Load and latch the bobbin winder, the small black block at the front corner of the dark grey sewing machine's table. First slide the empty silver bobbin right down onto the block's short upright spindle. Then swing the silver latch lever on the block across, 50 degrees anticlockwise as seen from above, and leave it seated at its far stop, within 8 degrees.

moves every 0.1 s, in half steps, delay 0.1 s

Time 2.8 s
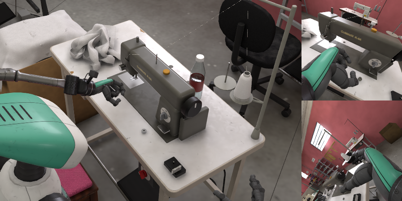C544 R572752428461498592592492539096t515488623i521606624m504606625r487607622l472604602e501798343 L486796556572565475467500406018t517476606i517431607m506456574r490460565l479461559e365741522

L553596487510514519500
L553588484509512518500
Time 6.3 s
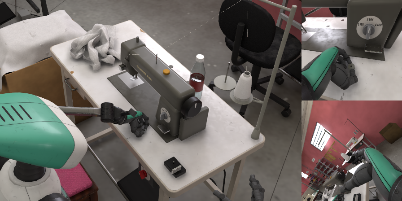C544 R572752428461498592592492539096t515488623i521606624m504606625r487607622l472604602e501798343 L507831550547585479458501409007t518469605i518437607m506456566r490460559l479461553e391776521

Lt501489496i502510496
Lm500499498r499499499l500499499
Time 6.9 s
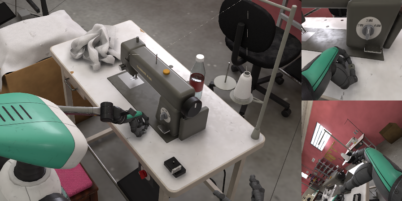C544 R572752428461498592592492539096t515488623i521606624m504606625r487607622l472604602e501798343 L507829549549584476455501411007t518468606i518437608m506455563r490458557l478459551e389774522

L495442441493526486500
L502444420493532489500
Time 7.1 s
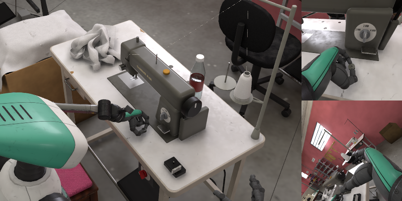C544 R572752428461498592592492539096t515488623i521606624m504606625r487607622l472604602e501798343 L506823545551581471449501414007t518468606i518437608m506455563r490458556l478458551e385770523

L523458407494536495500i502511494r500499500
L545472407497538497500
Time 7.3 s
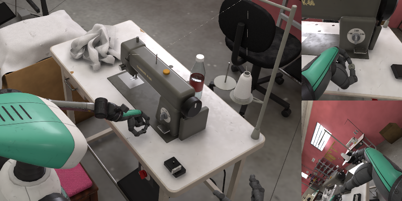C544 R571752428461498592592492539096t515488623i521606624m504606625r487607622l472604602e501798343 L507818536550579463440501420007t518468606i518437608m506455563r490458556l478458551e385768524

L569484415502540501500
L582488425505538504500
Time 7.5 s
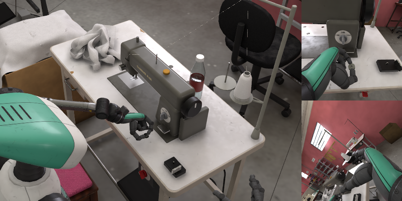C544 R571752428461498592592492539096t515488623i521606624m504606625r487607622l472604602e501798343 L512815527545578457430501429007t518468606i519437608m506455563r490457556l478458551e390770524

L584494438508534506500
L577502450511528509500
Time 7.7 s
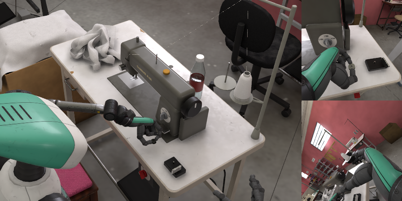C544 R572752428461498592592492539096t515488623i521606624m504606625r487607622l472604602e501798343 L520815519538580453421501439007t518468606i519437608m506455563r490457556l478458551e400773524

L557508464514520509500
L536510476512514508500
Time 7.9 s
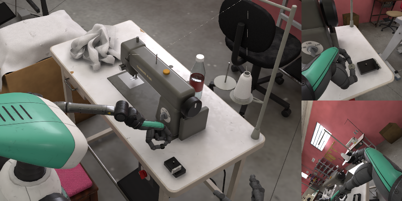C544 R572752428461498592592492539096t515488623i521606624m504606625r487607622l472604602e501798343 L527815514530583453416500446007t518468606i519437608m506455563r490457556l478458551e408774523

L516508487
hold
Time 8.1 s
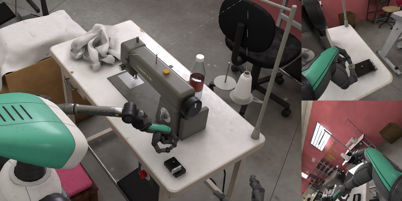C544 R572752428461498592592492539096t515488623i521606624m504606625r487607622l472604602e501798343 L530817512526585455413500450007t518468606i519437608m506455563r490457556l478458551e411774522

hold
hold
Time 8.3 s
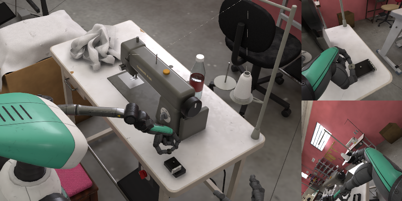C544 R572752428461498592592492539096t515488623i521606624m504606625r487607622l472604602e501798343 L530817512526586455413500450006t518468606i519437608m506455563r490457556l478458551e411775522

hold
L513502482
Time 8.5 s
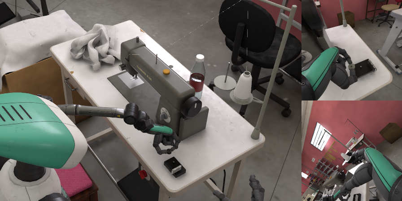C544 R572752428461498592592492539096t515488623i521606624m504606625r487607622l472604602e501798343 L530817512526585455413501450006t518467606i519437607m506455563r490457556l478458551e411775522

L524506465
L527510462
